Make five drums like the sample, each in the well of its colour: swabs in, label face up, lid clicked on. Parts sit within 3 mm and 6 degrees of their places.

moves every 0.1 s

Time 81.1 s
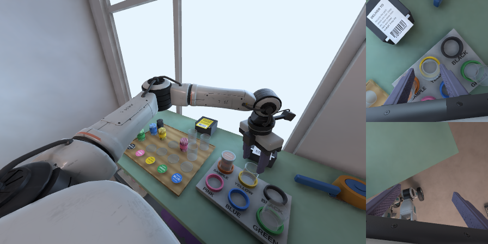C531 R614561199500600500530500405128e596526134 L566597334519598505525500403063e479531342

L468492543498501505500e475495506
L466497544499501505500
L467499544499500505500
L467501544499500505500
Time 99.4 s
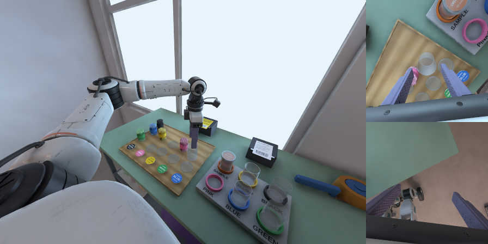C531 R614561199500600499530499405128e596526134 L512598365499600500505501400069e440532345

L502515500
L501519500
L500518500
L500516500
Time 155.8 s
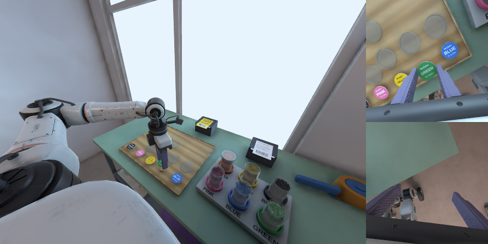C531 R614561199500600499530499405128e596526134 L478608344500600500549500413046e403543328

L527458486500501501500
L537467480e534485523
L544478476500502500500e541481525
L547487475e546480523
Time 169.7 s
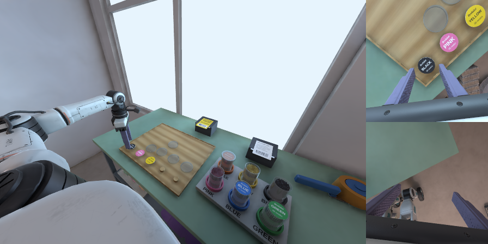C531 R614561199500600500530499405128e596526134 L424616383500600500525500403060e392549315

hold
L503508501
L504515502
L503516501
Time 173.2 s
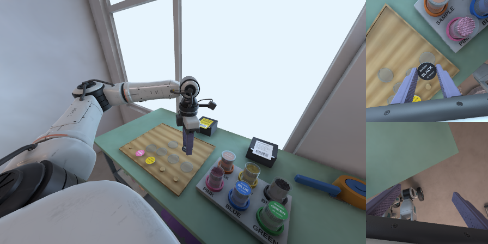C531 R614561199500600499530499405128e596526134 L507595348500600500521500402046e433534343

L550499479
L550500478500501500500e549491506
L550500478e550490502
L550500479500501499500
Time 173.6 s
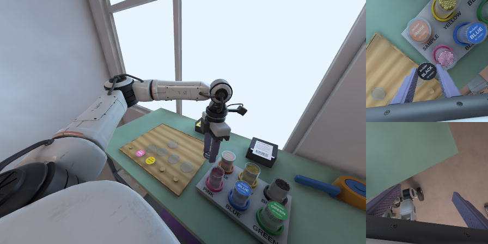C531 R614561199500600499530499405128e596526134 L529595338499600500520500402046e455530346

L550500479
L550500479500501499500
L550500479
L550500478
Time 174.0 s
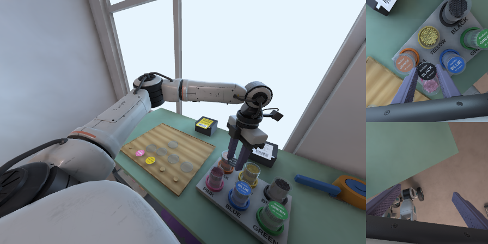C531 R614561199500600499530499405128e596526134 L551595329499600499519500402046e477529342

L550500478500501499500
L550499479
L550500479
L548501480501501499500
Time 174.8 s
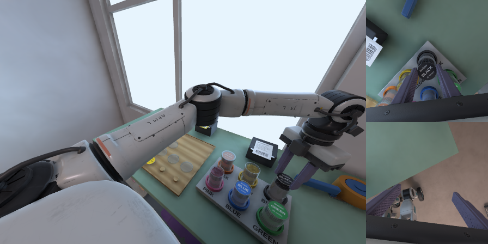C531 R614561199500600499530499405128e596526134 L586596313500600500517500402046e511531321

hold
hold
hold
hold
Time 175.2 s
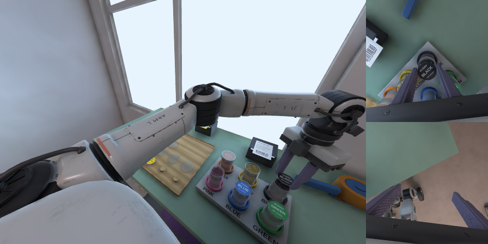C531 R614561199500600499530499405128e596526134 L586596314500600500517500402046e511531321

L500505501500501500500
L500510501
L500511500
L500509500500500500510
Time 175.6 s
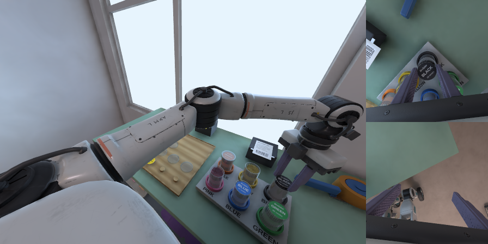C531 R614561199500600499530499405128e596526134 L586599314500600500517500401046e511532321

L500506500500500500509
hold
hold
hold
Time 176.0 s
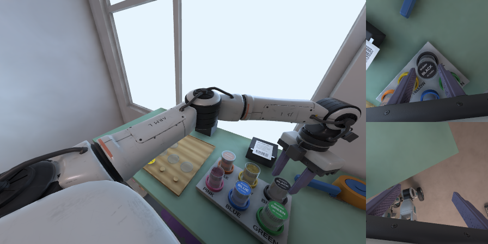C531 R614561199500600499530499405128e596526134 L586600314500600500517500401055e511533321

hold
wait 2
L491492503500500500505
L480486508
L466487514500499500500e469488526
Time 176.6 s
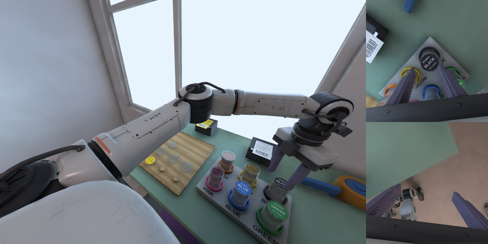C531 R614561199500600500530500405128e596526134 L580597316500600500517500401060e507531325

L455492518e458489531
L449495520500498501500
L448497520
L448499519499499501500
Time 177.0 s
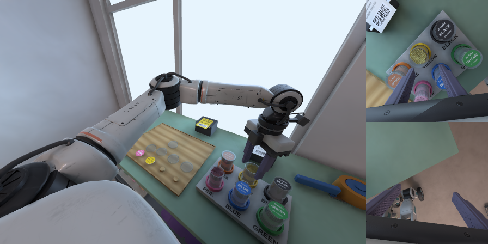C531 R614561199500600500530500405128e596526134 L559595325500600501519500402060e487528338

L449500520499499501500
L449500520500498501500
L448501520
L448500520500499501500
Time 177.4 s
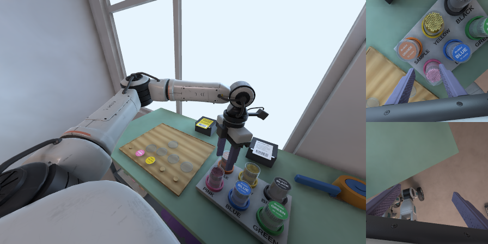C531 R614561199500600500530500405128e596526134 L536595333500600501521500402060e465529345

L449500520499499501500
L450500520499499501500
L449500520500499501500e448503495
L449499519500498501500
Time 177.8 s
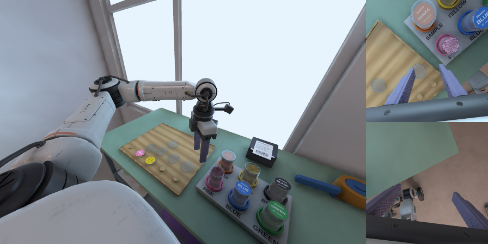C531 R614561199500600500530500405128e596526134 L514595342501600500523500403060e441531345

L449500519
L449500520500499501500
L449500520500499501500
L450500520500498501500
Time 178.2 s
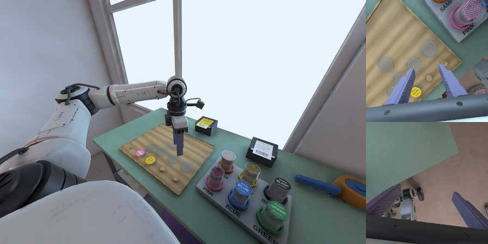C531 R614561199500600500530500405128e596526134 L492595351500600500525500403060e420536339

L450500520
L449500520
L449500519500499500500
L450501519500498500500
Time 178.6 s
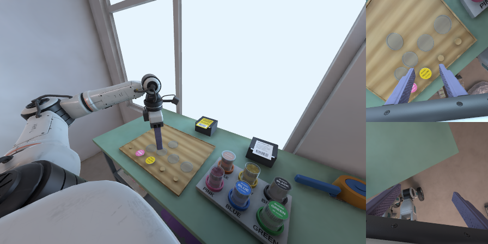C531 R614561199500600500530500405128e596526134 L469595360501600500526499404060e405542329

L449504520
L451510519501499501500
L453516518501498501500e484512480
L460527516500498501500
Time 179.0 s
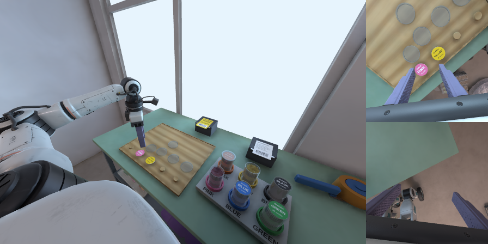C531 R614561199500600500530500405128e596526134 L449600368501600500529500404060e395547319

L469536513
L481537507500499501500
L492530503
L498517500
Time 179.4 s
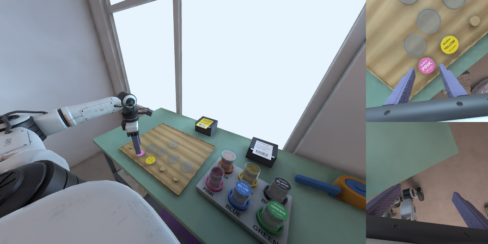C531 R614561199500600500530499405128e596526134 L441615371500600499530499405060e392548315

hold
hold
L501500500
L501502500
L501508501
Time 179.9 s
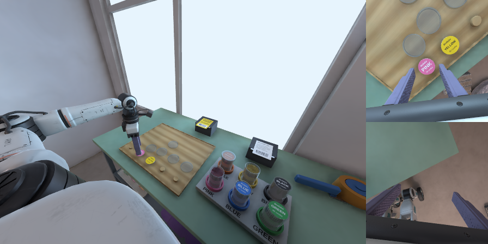C531 R614561199500600499530499405128e596526134 L442615371500600500530500405060e392548315

L501515501
L501517501
L501515501
L500508500
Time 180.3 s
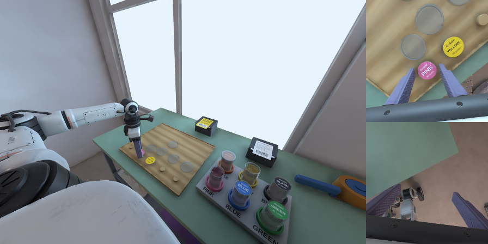C531 R614561199500600499530499405128e596526134 L442622371500600500530500405060e392547316

hold
L500500500
hold
L500500500501500500483
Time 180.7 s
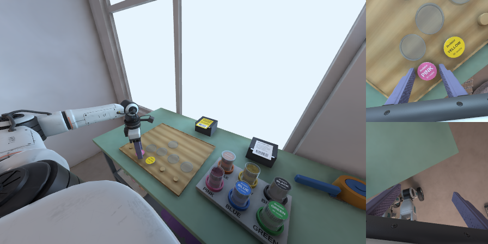C531 R614561199500600499530499405128e596526134 L442623371500600500530500405060e392547315

L500500500
hold
hold
hold
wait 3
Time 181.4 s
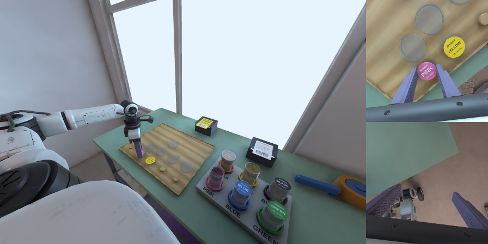C531 R614561199500600499530499405128e596526134 L442623371500600501530501405046e392548315

L500487500499500500500e500505499
L502472499e500504500
L507461497
L514456493
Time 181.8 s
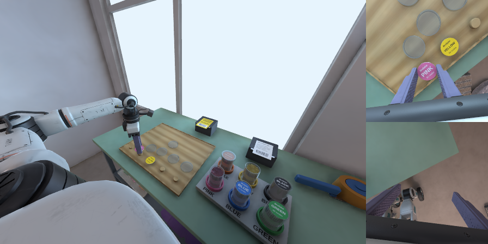C531 R614561199500600499530499405128e596526134 L443612370500600500530500405046e392548315

L525458489499501500500
L534466484
L541476480500501500500
L545485478
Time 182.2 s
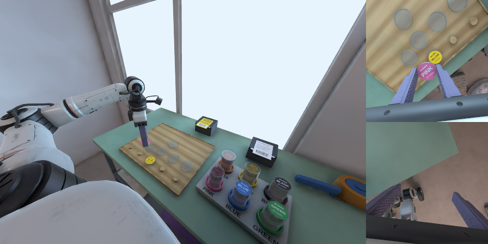C531 R614561199500600499530499405128e596526134 L457597364500600500529500404046e397545322

L546492477499501500500
L548497477499502499500
L548500477
L548500478500501499500
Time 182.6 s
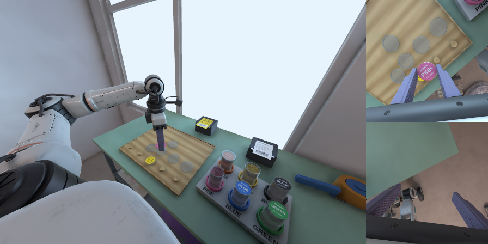C531 R614561199500600499530499405128e596526134 L478594354500600500527500404046e407541331

L548500477e534485521
L548500477500501499500
L548499477500502499500
L547500477
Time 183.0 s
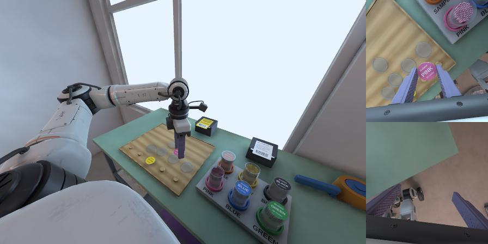C531 R614561199500600499530499405128e596526134 L499595343500600500525500403046e424535340

L548500478
L548500477500501499500e547488511
L548500477500502499500e549487507
L546500478
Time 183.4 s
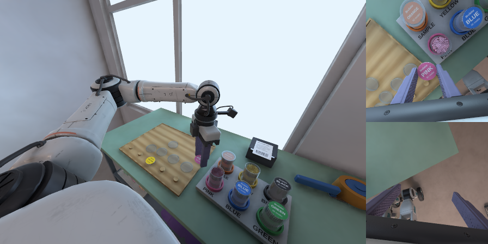C531 R614561199500600499530499405128e596526134 L520595333500600500523500403046e446530345

L538502482
L528503487499501499500
L515502493
hold
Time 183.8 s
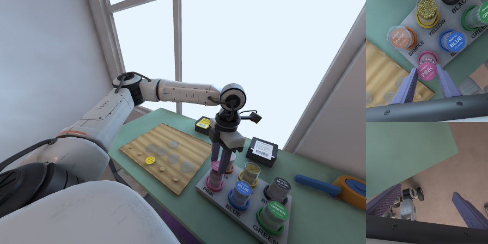C531 R614561199500600499530499405128e596526134 L532595327500600499522499402046e459529346

hold
hold
L500505499501500501500
L500510498
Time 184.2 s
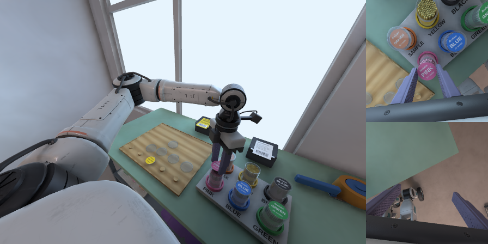C531 R614561199500600499530499405128e596526134 L532596327500600500522500403046e459529346

L500512498
L500510500500500500510
L500506500500500500509
hold
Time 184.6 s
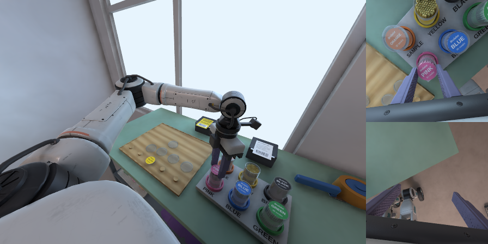C531 R614561199500600499530499405128e596526134 L532600326500600500522500403046e460530346

hold
hold
hold
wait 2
L492493504500500500505
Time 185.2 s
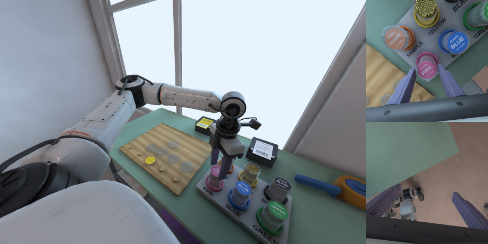C531 R614561199500600499530499405128e596526134 L532600326500600500522500402055e460531346

L481486508
L468486514
L457491518500499500500
L452496520500498500500
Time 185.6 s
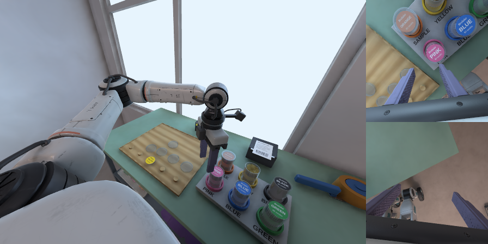C531 R614561199500600500530500405128e596526134 L519595332500600500523500403060e445531346

L451498521e449506490
L451499521500499501500
L452499520500499501500
L451500521500498501500
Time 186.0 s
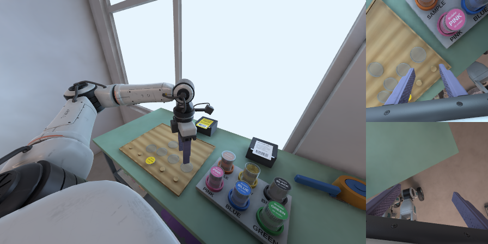C531 R614561199500600500530500405128e596526134 L498595341501600500525500403060e423535340

L451500521
L452502521500499501500
L452505520500499501500
L453510520500498501500
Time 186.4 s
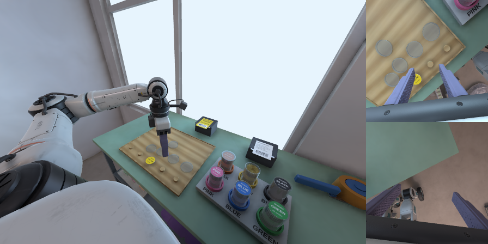C531 R614561199500600500530500405128e596526134 L477596350500600500527500404060e405542330

L455517519
L462528517500499500500e478513476
L471536513500498500500e483511481
L484535507
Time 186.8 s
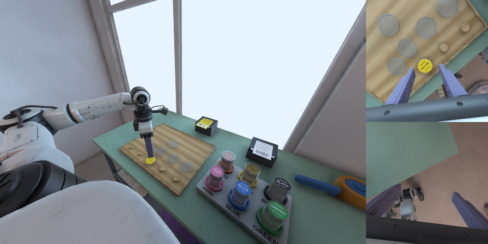C531 R614561199500600500530500405128e596526134 L460607358501600499529499404060e395547320

L494529502501499501500
L499517500
hold
L500500500
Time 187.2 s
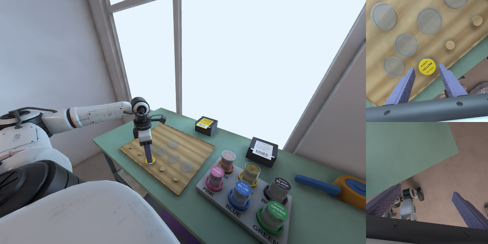C531 R614561199500600500530499405128e596526134 L458615358500600500530500405060e395547319

hold
L500501500
L501507500
L501514500
L500516500
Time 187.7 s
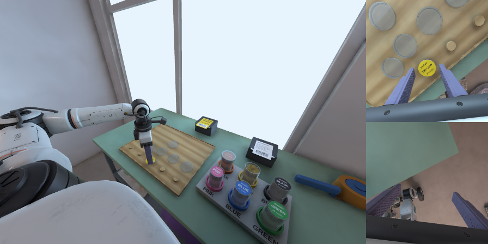C531 R614561199500600499530499405128e596526134 L459618358500600500530500405060e395547319

L500514500
L500508500
L500503500
hold
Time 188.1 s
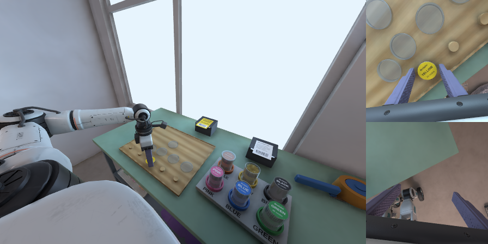C531 R614561199500600499530499405128e596526134 L459622358500600500530500405060e395546319

hold
L500500500500500500482
hold
hold
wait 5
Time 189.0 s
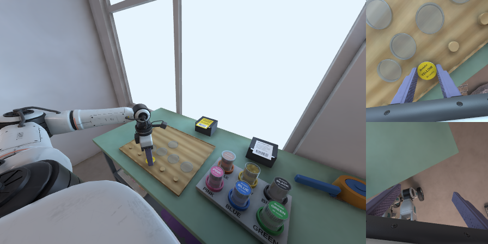C531 R614561199500600499530499405128e596526134 L459622358500600500530500405046e395546319

L501487500
L502472499499500500500
L508460497
L516455496500501500500
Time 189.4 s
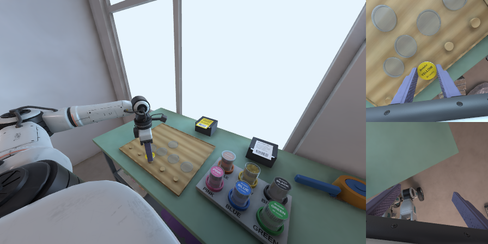C531 R614561199500600499530499405128e596526134 L460612358500600500530500405046e395546320

L527459494500501500500
L537467491
L545477489499501500500
L549486488
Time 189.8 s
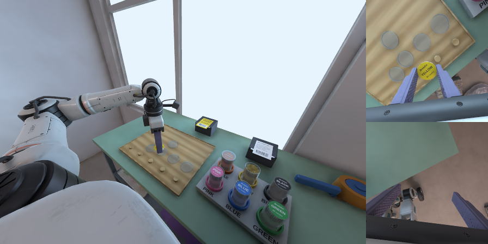C531 R614561199500600499530499405128e596526134 L475597354500600500529500404046e405542329

L551493487500501500500e538483525
L551497486
L551498487500501499500
L551501487500502499500
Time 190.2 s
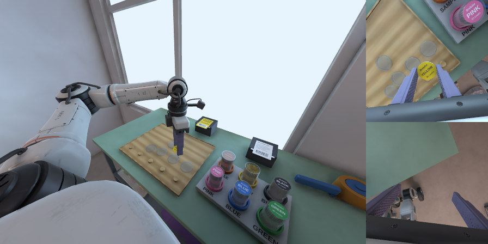C531 R614561199500600499530499405128e596526134 L497595348499600500527500404046e423535340

L552501487
L552500486500501499500
L552499487
L552500487500501499500
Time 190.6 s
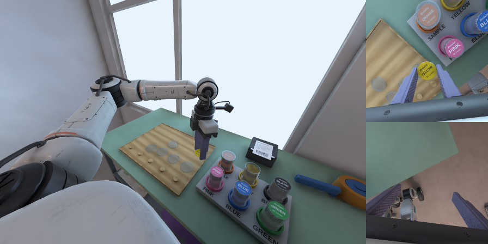C531 R614561199500600499530499405128e596526134 L520595342500600499526500403046e445531346

L552500487e549492501
L551500487500501499500e550492497
L551500487500501499500
L551501487
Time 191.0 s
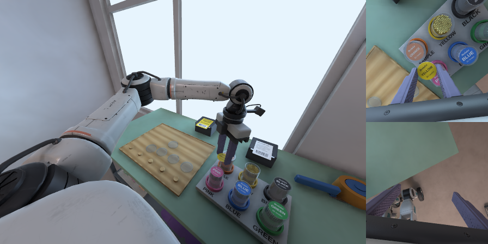C531 R614561199500600499530499405128e596526134 L543595336500600499524499403046e468528344

L551500487501501499500
L550500487501502499500
L542501489
L530502493
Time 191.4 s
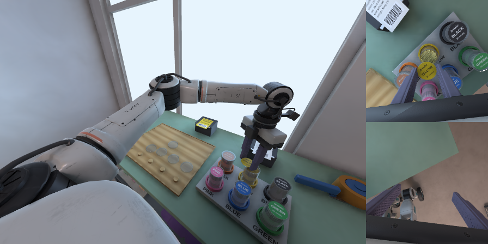C531 R614561199500600499530499405128e596526134 L563595330500600499522500403046e489529337

L516501497
hold
hold
hold
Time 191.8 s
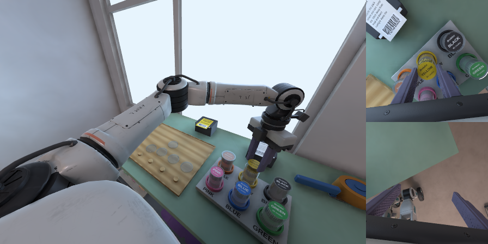C531 R614561199500600499530499405128e596526134 L568595329501600500522500403046e493529336

hold
hold
L500506501500501501500
L500511501
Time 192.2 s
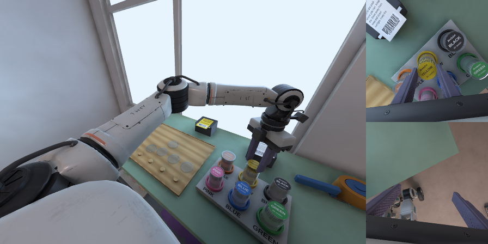C531 R614561199500600500530499405128e596526134 L568597330500600500522500402046e493529336

L500512501
L500509501500500500510
L500506500500500500509
hold
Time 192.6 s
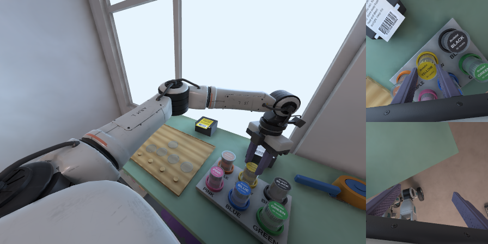C531 R614561199500600499530499405128e596526134 L568600330500600500522500402054e493531336

hold
hold
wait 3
L493493505500500499517
L484486512
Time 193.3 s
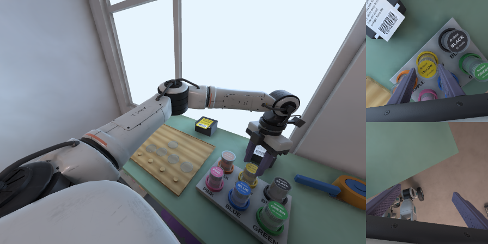C531 R614561199500600500530500405128e595526134 L566600331500600500521500402055e491531336

L472486520
L463492526
L458496529
L457498530e459496511
